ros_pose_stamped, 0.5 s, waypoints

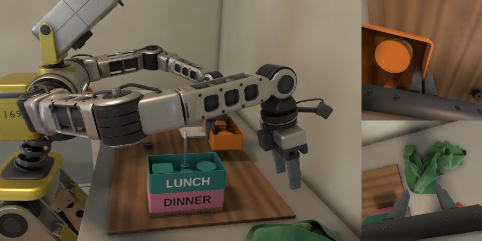R 575 -410 984, 25 0 -97, 0 -100 0, 56. L 530 79 872, 0 -1 -100, -100 6 0, 3. Base. Camera 260 -951 1310, 15 93 -34, 99 -15 2
right_pose: {position: {x: 0.5747, y: -0.4104, z: 0.9842}, orientation: {x: 0.992, y: 0.000, z: 0.128, w: 0.001}}
right_gripper: {position: 0.0561}
left_pose: {position: {x: 0.5299, y: 0.0793, z: 0.8720}, orientation: {x: 0.685, y: -0.729, z: 0.001, w: 0.004}}
left_gripper: {position: 0.0028}
base: {forward: 0.0000, left: 0.0000, turn_left: 0.000}

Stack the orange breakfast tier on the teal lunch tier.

right_pose: {position: {x: 0.5744, y: -0.4104, z: 0.9844}, orientation: {x: 0.992, y: 0.000, z: 0.128, w: 0.001}}
left_pose: {position: {x: 0.4139, y: 0.0302, z: 0.9773}, orientation: {x: 0.456, y: -0.890, z: 0.001, w: 0.001}}
left_gripper: {position: 0.0000}
base: {forward: 0.0001, left: 0.0000, turn_left: 0.000}
